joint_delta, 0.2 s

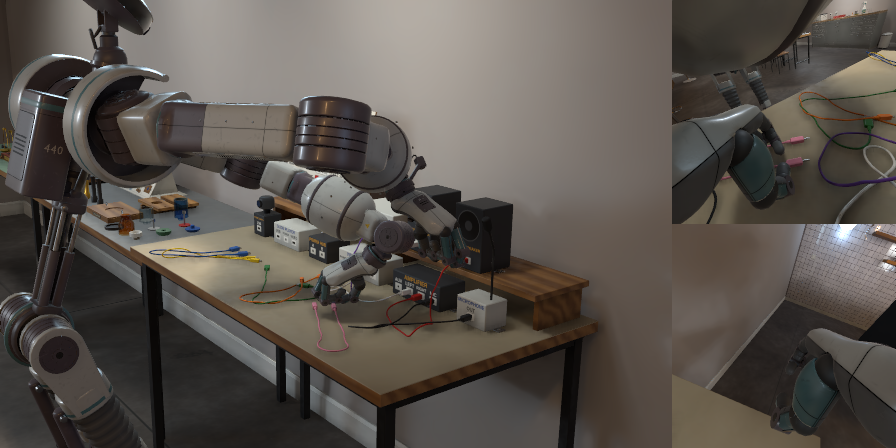R joints 127 77 -126 122 -129 94 -36, 579 -513 1037, 25 0 -97, -1 -100 0, 20, tips 24 30 133, 25 86 135, 9 54 93. L joints 86 -6 -102 58 -87 111 55, 597 -106 822, 12 35 -93, 94 -34 0, 6, tips 25 -40 134, 27 -77 135, 8 -54 93. Torso joints 525. Base. Camera -589 -1731 1571, 57 78 -26, 81 -59 0

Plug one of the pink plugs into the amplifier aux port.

R500501500500500500499499t500500500i500500500m500500499 L492503491491492495483499t500500499i500501500m500500500 B500500500
